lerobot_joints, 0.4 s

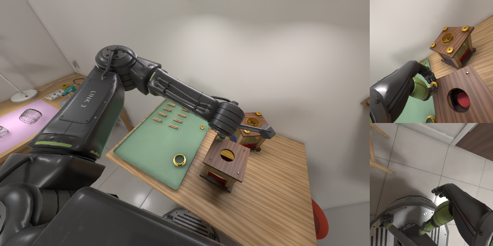R joints -35 14 -5 41 -92 8 -133, -63 -312 445, 37 52 -77, -37 -67 -64, 96, tips 15 -12 123, 21 106 124, 4 106 125, -13 107 122, -28 104 102. L joints 103 16 -101 119 61 -86 105, 412 -18 1025, 0 0 -100, -100 2 0, 9, tips 13 -35 123, 23 -58 124, 6 -60 124, -10 -42 56, -22 -41 51. Torso joints 456. Base. Head 19 48. Camera 94 24 1424, 63 22 -74, 32 -95 0
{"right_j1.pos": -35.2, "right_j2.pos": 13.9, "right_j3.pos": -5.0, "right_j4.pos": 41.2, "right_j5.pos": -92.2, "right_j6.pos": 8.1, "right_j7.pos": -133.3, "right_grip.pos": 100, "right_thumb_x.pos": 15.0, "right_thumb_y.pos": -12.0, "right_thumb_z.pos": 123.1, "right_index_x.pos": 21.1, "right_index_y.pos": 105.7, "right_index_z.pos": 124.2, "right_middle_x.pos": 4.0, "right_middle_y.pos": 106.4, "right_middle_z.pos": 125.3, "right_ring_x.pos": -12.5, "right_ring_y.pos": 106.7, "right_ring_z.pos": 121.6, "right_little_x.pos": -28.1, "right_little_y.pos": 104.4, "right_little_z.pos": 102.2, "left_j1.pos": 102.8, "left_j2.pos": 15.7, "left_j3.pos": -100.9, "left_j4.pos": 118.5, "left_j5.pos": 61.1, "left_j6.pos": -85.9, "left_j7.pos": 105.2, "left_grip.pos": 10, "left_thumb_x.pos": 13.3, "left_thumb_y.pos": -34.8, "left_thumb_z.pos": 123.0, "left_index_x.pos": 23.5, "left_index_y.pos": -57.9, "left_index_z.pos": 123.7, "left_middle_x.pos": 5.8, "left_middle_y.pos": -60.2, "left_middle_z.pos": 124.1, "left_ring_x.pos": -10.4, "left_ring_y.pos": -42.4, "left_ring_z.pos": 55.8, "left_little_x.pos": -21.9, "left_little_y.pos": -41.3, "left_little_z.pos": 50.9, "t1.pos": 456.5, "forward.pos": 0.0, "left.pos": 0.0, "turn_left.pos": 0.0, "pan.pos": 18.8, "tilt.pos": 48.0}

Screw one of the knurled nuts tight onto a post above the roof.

{"right_j1.pos": -35.3, "right_j2.pos": 14.0, "right_j3.pos": -5.2, "right_j4.pos": 41.4, "right_j5.pos": -92.5, "right_j6.pos": 8.1, "right_j7.pos": -132.8, "right_grip.pos": 100, "right_thumb_x.pos": 14.9, "right_thumb_y.pos": -12.0, "right_thumb_z.pos": 123.1, "right_index_x.pos": 21.1, "right_index_y.pos": 105.6, "right_index_z.pos": 124.3, "right_middle_x.pos": 3.9, "right_middle_y.pos": 106.3, "right_middle_z.pos": 125.3, "right_ring_x.pos": -12.6, "right_ring_y.pos": 106.7, "right_ring_z.pos": 121.6, "right_little_x.pos": -28.2, "right_little_y.pos": 104.3, "right_little_z.pos": 102.2, "left_j1.pos": 102.8, "left_j2.pos": 21.9, "left_j3.pos": -101.9, "left_j4.pos": 120.9, "left_j5.pos": 59.3, "left_j6.pos": -72.8, "left_j7.pos": 87.3, "left_grip.pos": 1, "left_thumb_x.pos": 17.2, "left_thumb_y.pos": -50.7, "left_thumb_z.pos": 117.7, "left_index_x.pos": 22.4, "left_index_y.pos": -53.0, "left_index_z.pos": 121.8, "left_middle_x.pos": 5.3, "left_middle_y.pos": -52.8, "left_middle_z.pos": 120.8, "left_ring_x.pos": -10.2, "left_ring_y.pos": -42.3, "left_ring_z.pos": 55.7, "left_little_x.pos": -21.5, "left_little_y.pos": -41.3, "left_little_z.pos": 50.8, "t1.pos": 456.2, "forward.pos": 0.0, "left.pos": -0.1, "turn_left.pos": 0.0, "pan.pos": 18.8, "tilt.pos": 48.0}
